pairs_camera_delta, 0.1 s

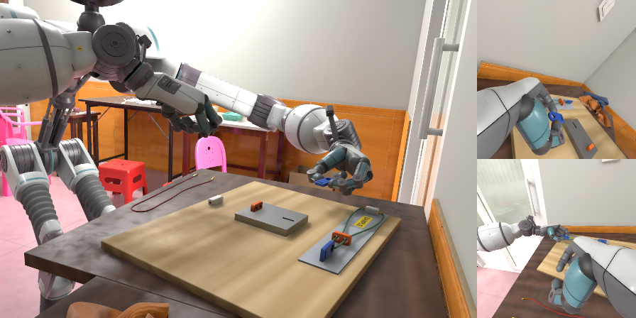R -93 -56 870, 20 68 71, 90 16 -40, 8, tips 24 38 133, 27 78 135, 8 55 93. L 178 56 795, -73 45 -50, -64 -22 73, 7, tips 24 -37 133, 27 -74 135, 9 -55 79. Base. Camera 1078, 6 -97 -24

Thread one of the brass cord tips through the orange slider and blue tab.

R: position x=+11 y=-6 z=+27 rotation rx=-2.4 ry=-3.4 rz=+0.5 grip=-1 thumb thumb_x=+0 thumb_y=+0 thumb_z=+0 index index_x=+0 index_y=+0 index_z=+0 middle middle_x=+0 middle_y=+0 middle_z=-1 | L: position x=+0 y=+0 z=+0 grip=-7 thumb thumb_x=+1 thumb_y=-6 thumb_z=-3 index index_x=+1 index_y=+6 index_z=-2 middle middle_x=+0 middle_y=-1 middle_z=+0 | base forward=+0 left=+0 turn_left=+0.0
